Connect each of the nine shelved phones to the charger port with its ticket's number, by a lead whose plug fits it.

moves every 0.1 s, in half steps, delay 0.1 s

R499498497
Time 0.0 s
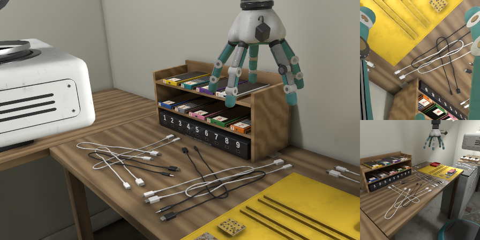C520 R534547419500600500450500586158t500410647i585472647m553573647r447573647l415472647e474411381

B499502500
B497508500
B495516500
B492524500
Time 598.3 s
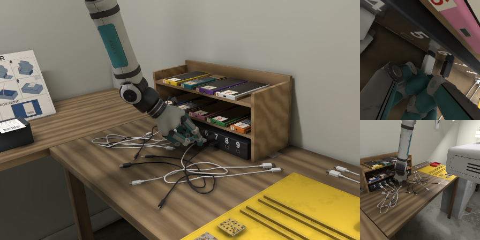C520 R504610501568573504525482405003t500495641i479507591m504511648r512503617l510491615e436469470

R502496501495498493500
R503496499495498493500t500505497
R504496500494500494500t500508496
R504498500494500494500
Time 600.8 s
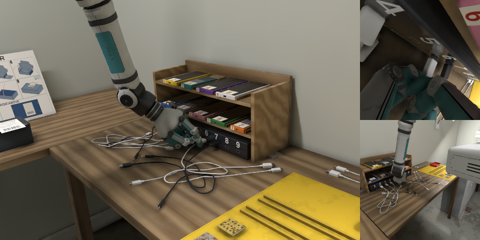C520 R504611502573568498524471407002t500499639i479507591m502513648r512503616l510492615e434474474

R507494504t500508496
Rl503506494
hold
hold
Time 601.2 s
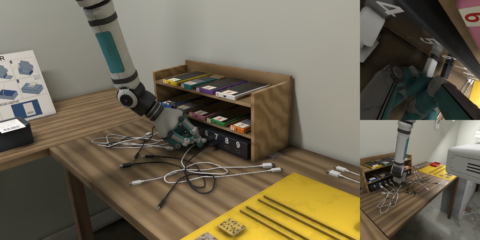C520 R504611503573568497523471407002t500500639i479508590m502514648r512504616l510493615e434474474

R504496500503500502500
R501494498507500504500
R502494497510498506500
R500496496510498506500t500498500r499493494
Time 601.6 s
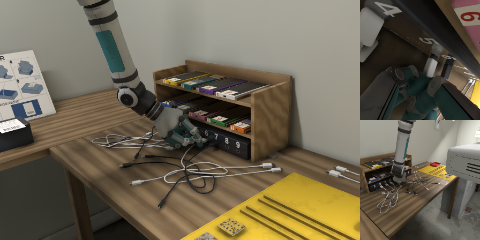C520 R504611503572570499524475406002t500500639i479508590m503514648r512504617l510493615e435472473

R502496497500500500500t500495502
R501498498490500492500t500493502
R499500502486500488500
R501502503484500487500t500497501
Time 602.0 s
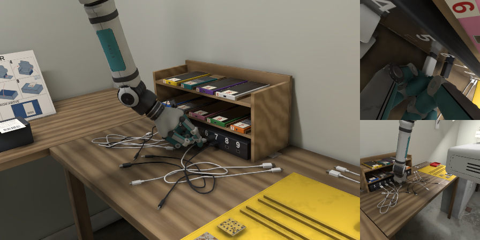C520 R504611502572569499524474406003t500496640i479507590m503512648r512504616l510493615e435473473

R503502504487500490500t500502498
R504502505
R504500505506500501500t500508497l502504495
R505496503514500508500t500510496
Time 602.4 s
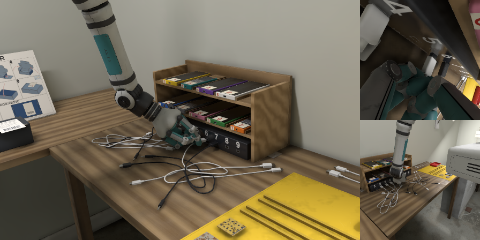C520 R504610502576565493522465409003t500495639i479507590m502511647r512504616l510493615e433476475

R507494499516500511500
R506492497519500511500t500511494
R508496498512498507500
R507500499t500511493
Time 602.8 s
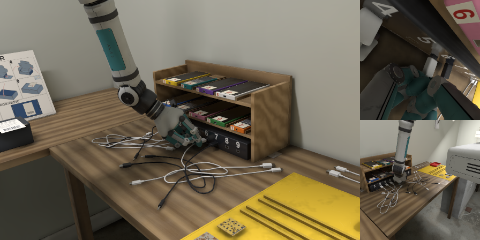C520 R504610502570571502524479405001t500499640i479508590m502513648r512504616l510493615e436471472

R505502503494500494500
R503502506486500488500
R502498508485500485500
R503494506486500488500
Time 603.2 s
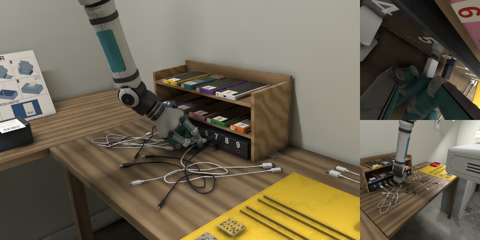C520 R504611502572569498524473407002t500501639i479508590m502514648r512505616l510494615e435474473

R505496503494500494500t500494502m503494499r499493494
R506496501504498500500t500493503
R509496500508498502500l502504495
R508498502507500504500t500493502m504496500r499493494
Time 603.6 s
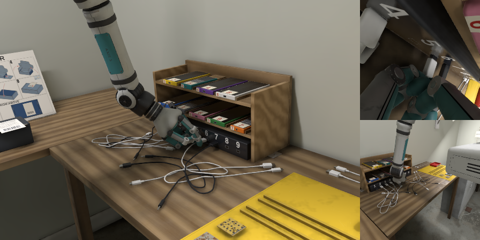C520 R504611503575566496523468408002t500498639i479508590m501513647r512504616l510493615e434475475

Rt500494502m503495500
Rt500496501m503495499
hold
hold
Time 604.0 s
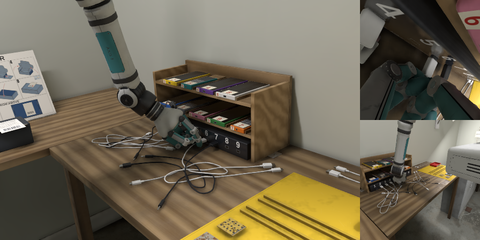C520 R504611503573568497523471407003t500495639i479507590m501511647r511504616l509493615e434474474

hold
R509494500
R511492501
R512492500
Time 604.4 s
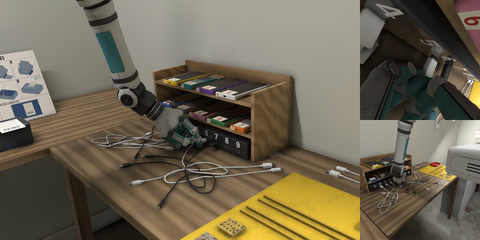C520 R505611503573568497523471407003t500495638i479507590m501511647r511504616l509493615e434474474

R514494499
R514498499t500505501r499493494
R514498503t500504502m503495499
R512498507t500504502
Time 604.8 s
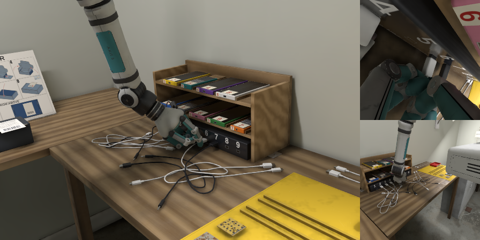C520 R505611502573568497523471407002t500497638i479507590m502511647r511504616l509493615e435474473

Rt500504501
R512496507t500505499m502493498
R514494508t500504497r499493494l503503495
hold
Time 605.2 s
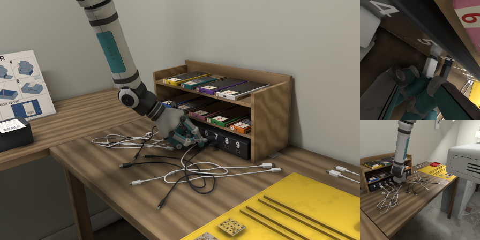C520 R505611502573568497523471407002t500501639i479507590m502514648r511505617l509494616e435474473

Rt500495502
Rt500493503
Rt500493502
Rt500493502m503494499l503504495
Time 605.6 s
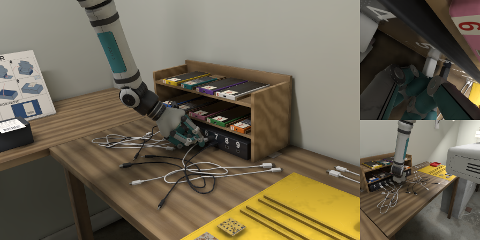C520 R506611503573568497523471407001t500499638i479507590m502512647r511505617l509493616e435474473

Rt500496501m503494499
R506494501t500501499r499496497
R501494498t500506497m502497500
R494492494t500507496
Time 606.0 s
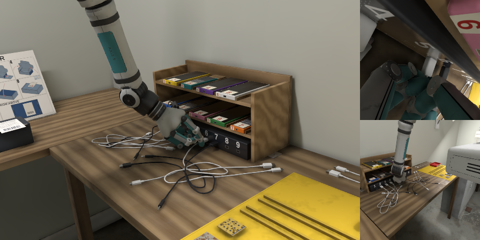C520 R506611503573568497523471407001t500496638i479507590m502510647r511504617l509493615e435474473

R492492493l502504495
Rm501496498
Rm500495498
hold
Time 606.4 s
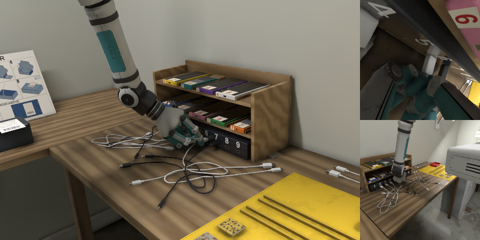C520 R505610502574568498523471407001t500498638i479507590m504511648r511504617l509493615e435473473

Rt500496500m501502500
Rt500496501m502502500
Rt500496501m504500500
Rt500496501m504500500
Rt500496501m503501500
Rt500496501m502502500
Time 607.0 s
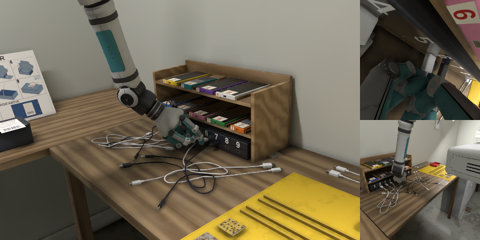C520 R505610502574568497523471407005t500493638i479507590m507512648r511504617l509493616e435473473

Rt500496501
Rt500496501m502502500
Rt500496501
Rt500496501m502502500
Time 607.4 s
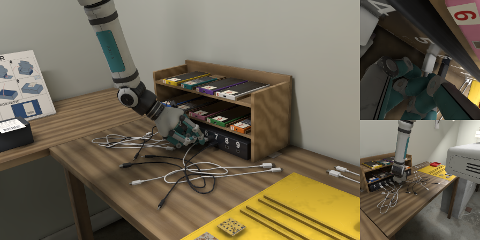C520 R505610502574568497523471407011t500488640i479507590m509514648r511504617l509493616e435473473

Rt500496501
Rt500496501m502502500
Rt500496501
R499498497502500501500t500489500m505506499r497485486
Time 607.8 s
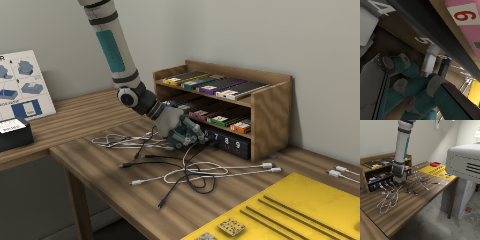C520 R505610502574568497523471407016t500483641i479507590m511516648r511504617l509493616e435473473

R499494497505498503500
R498490495510496508500t500494498
R496488491516494516500t500499498r499486486
R494486490521494521500t500501498r499486485
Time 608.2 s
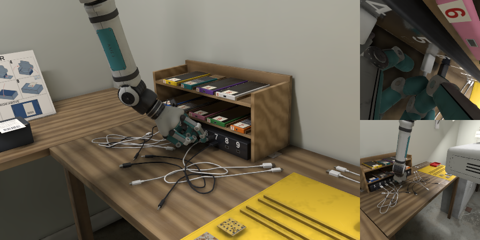C520 R505609502570571503526477406026t500473640i479507590m515521647r510501616l508490615e436469470

R494482490521494521500
R494482490520492522500r499487484
R493484492521490523500r499487484
R494484490520492522500
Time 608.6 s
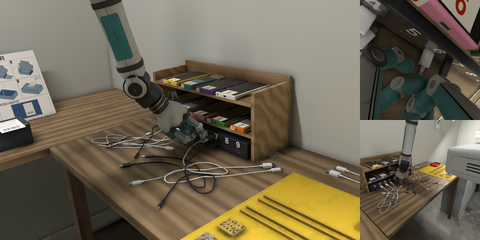C520 R503606501557580518534497406025t500474639i479507590m515521647r510500616l508489615e440460462

R496488491514494519500
R497490494510494515500
hold
Rt500499501
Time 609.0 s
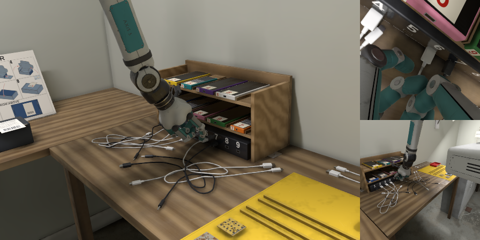C520 R502604500546584528537510408025t500474639i479507590m516521647r510500616l508489615e442457457

R499498497502500501500
hold
Rt500499501
hold
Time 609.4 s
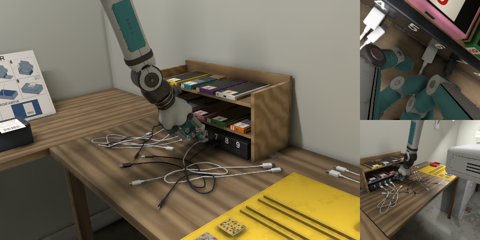C520 R502604500545585529537511408026t500474640i479507590m516521647r510500616l508489615e443457457

Rt500499501
R490490492498500503500t500499501
R478478481492500510500t500499502
R469468474489502512500t500498502
R466468470489502512500
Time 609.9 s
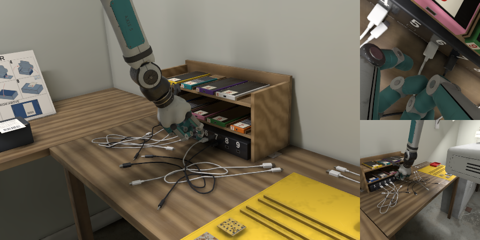C520 R499601497541587525537509407027t500472642i479507590m516521647r510500616l508489615e440452455

R471474477491498511500t500498502
R483488486493492508500t500498502
R489496491494484503500t500497502
R488498493490476501500
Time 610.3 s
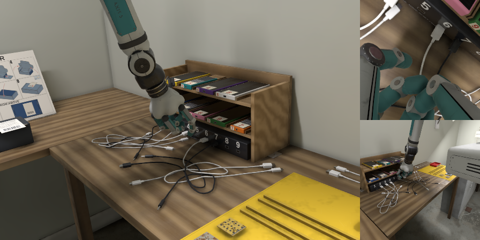C520 R494597493535591521538506408029t500470644i479507590m516521647r510500616l508489615e438447453

R486498492490472501500t500498501
R486498492490472501500
R484498491489470503500
R484498491491470504500
